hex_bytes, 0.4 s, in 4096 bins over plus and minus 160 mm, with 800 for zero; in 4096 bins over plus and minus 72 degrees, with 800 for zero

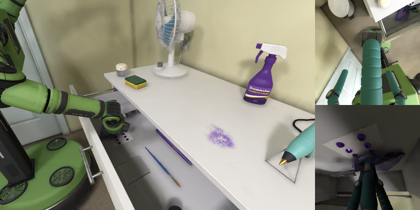R -182 486 555, -14 83 54, -74 28 -61, 6. L -350 -46 890, 0 100 0, 56 0 -83, 102. Camera 515, 1 52 85, 100 -3 0

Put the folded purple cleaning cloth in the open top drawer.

7F47EA7F1800800800AA6800800800800800800000
